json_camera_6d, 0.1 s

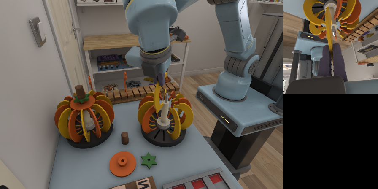R 49 -38 412, 19 58 79, -86 -29 42, 4. Camera 1311, 1 -83 -56
{"arm": {"position": [0.049, -0.038, 0.412], "rotation": [-0.474, 0.762, -0.442, -0.860, -0.291, 0.419], "gripper": 0.004}}

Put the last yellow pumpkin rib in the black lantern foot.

{"arm": {"position": [0.048, 0.002, 0.438], "rotation": [-0.473, 0.767, -0.433, -0.858, -0.291, 0.423], "gripper": 0.000}}
